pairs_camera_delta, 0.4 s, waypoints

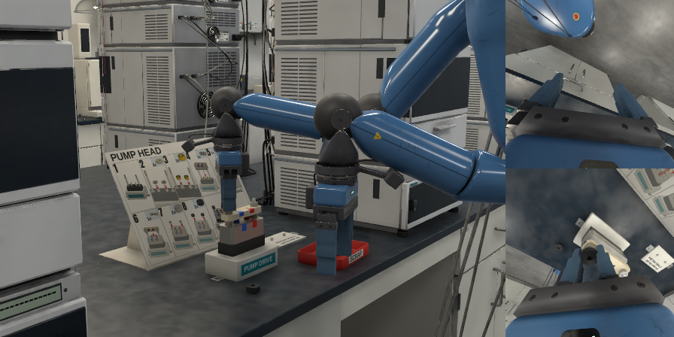R -54 79 1483, 0 98 17, -14 -17 97, 28. L 131 141 1050, 0 98 18, -36 17 -92, 94. Base. Camera 506, 0 -98 -18

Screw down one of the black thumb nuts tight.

R: position x=+0 y=-1 z=+0 rotation rx=+0.3 ry=-37.4 rz=-6.7 grip=+15 | L: position x=+0 y=+0 z=+0 | base forward=+0 left=+0 turn_left=+0.0
